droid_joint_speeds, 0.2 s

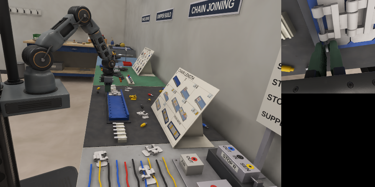R joints -15 40 109 0 31 35, 474 112 42, -1 0 -100, -35 -94 0, 10. Torso joints 581. Base. Camera 6 -1018 456, 52 79 -33, 85 -52 8

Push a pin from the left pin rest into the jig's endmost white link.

[0.03, 0.04, -0.09, 0.00, 0.05, -0.03, 1.00, 0.000, 0.000, 0.000, 0.00]
